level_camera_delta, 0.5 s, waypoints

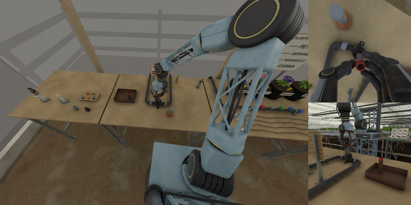R 40 683 571, -6 100 -2, -96 -6 -27, 20, tips 0 -22 175, 30 15 177, 0 22 179, -30 14 176. Camera 817, 0 81 59, 100 0 0

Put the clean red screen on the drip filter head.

R500500500500500500504t500497500i500502500m500502500r500502500
